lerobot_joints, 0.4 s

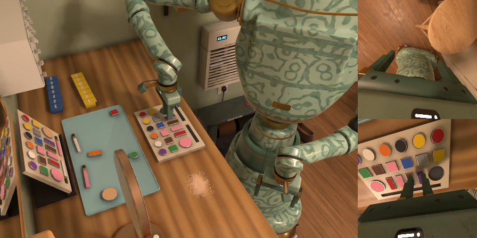R joints 47 92 -79 138 81 -75 119, 249 -368 842, -1 0 -100, -71 -71 1, 20. L joints 17 8 -46 93 51 -117 85, 345 59 687, 0 0 -100, 0 -100 0, 110. Torso joints 324. Base. Camera 1029 -32 1651, -67 -25 -70, -36 93 1
{"right_j1.pos": 46.7, "right_j2.pos": 92.0, "right_j3.pos": -79.0, "right_j4.pos": 138.0, "right_j5.pos": 80.5, "right_j6.pos": -75.1, "right_j7.pos": 119.4, "right_grip.pos": 19, "left_j1.pos": 17.2, "left_j2.pos": 7.6, "left_j3.pos": -45.5, "left_j4.pos": 93.5, "left_j5.pos": 51.2, "left_j6.pos": -116.6, "left_j7.pos": 84.8, "left_grip.pos": 100, "t1.pos": 323.9, "forward.pos": 0.0, "left.pos": 0.0, "turn_left.pos": 0.0}

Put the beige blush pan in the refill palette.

{"right_j1.pos": 58.6, "right_j2.pos": 81.7, "right_j3.pos": -76.6, "right_j4.pos": 123.4, "right_j5.pos": 96.5, "right_j6.pos": -86.5, "right_j7.pos": 114.1, "right_grip.pos": 43, "left_j1.pos": 17.2, "left_j2.pos": 7.6, "left_j3.pos": -45.6, "left_j4.pos": 93.3, "left_j5.pos": 51.1, "left_j6.pos": -116.3, "left_j7.pos": 84.6, "left_grip.pos": 100, "t1.pos": 324.7, "forward.pos": 0.0, "left.pos": 0.0, "turn_left.pos": 0.0}
